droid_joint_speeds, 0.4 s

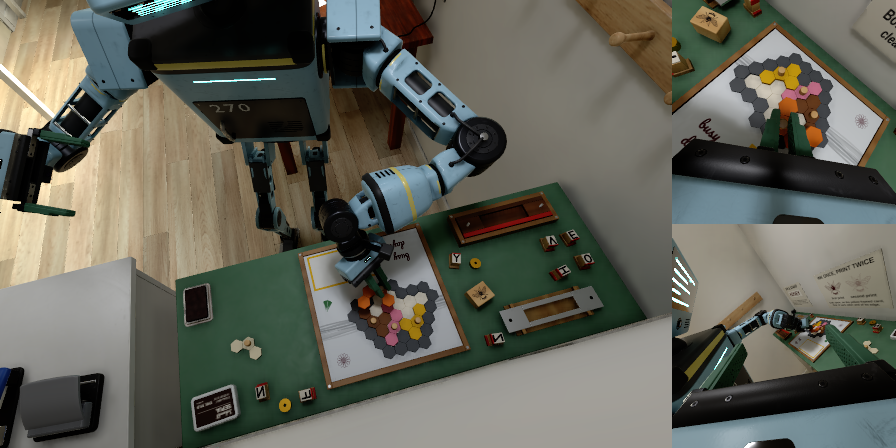R joints 45 52 9 120 -51 69 -13, 396 -236 381, 17 98 -7, 91 -18 -38, 110. L joints 93 49 -90 117 -141 100 113, 505 300 74, 45 44 -78, 70 -71 0, 12. Torso joints 459. Base. Camera 727 242 847, -45 -5 -89, -1 100 -6

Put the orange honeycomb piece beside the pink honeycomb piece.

[0.00, 0.00, 0.00, 0.00, 0.00, 0.00, 0.00, 0.00, -0.09, -0.04, -0.06, -0.23, -0.03, 0.01, 0.25, 0.93, -0.001, 0.000, 0.000, 0.000]
